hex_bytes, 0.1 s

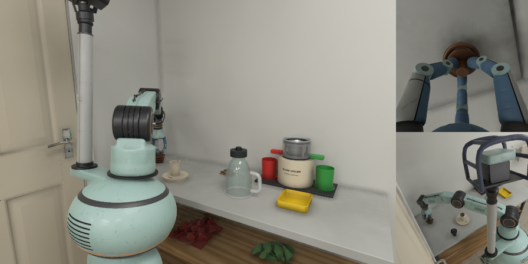R -258 381 1507, 0 100 1, 9 -1 100, 19, tips 0 -16 147, 16 10 146, -15 9 147. Base. Camera 449, 0 17 99, 100 2 0

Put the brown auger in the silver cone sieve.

800800800800800800E4F8008168018008008007F18047FF800800800
